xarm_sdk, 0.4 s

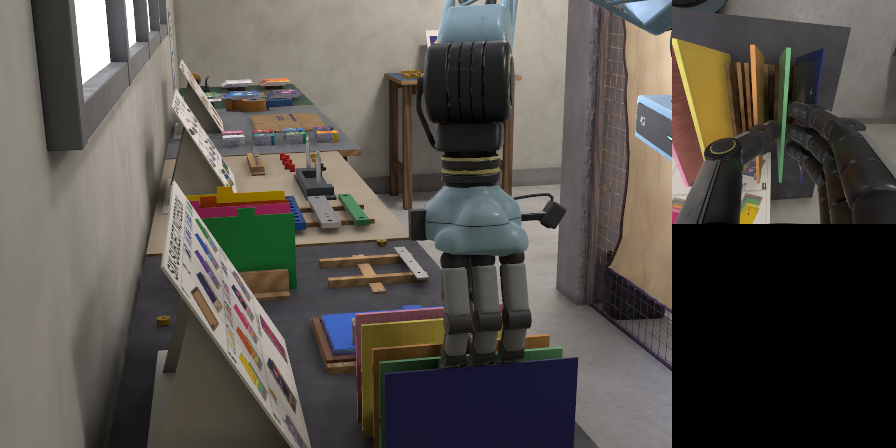R 516 719 158, -2 9 -100, -25 96 9, 7, tips 0 -16 176, 30 14 178, 0 14 178, -30 14 178. Camera 561 1594 526, 11 -96 -26, -99 -10 -2
arm.set_servo_cartesian([515.7, 718.6, 157.5, 174.6, 0.1, -165.3])
arm.set_gripper_position(38)
arm.move_thumb(0.0, -15.9, 175.8)
arm.move_index(30.3, 14.0, 178.3)
arm.move_middle(0.0, 14.2, 178.0)
arm.move_ring(-30.3, 13.9, 178.2)

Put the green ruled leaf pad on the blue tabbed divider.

arm.set_servo_cartesian([516.4, 718.2, 155.2, 174.5, 0.1, -165.3])
arm.set_gripper_position(37)
arm.move_thumb(0.0, -15.8, 175.4)
arm.move_index(30.3, 13.7, 177.9)
arm.move_middle(0.0, 14.2, 177.9)
arm.move_ring(-30.3, 13.8, 178.2)
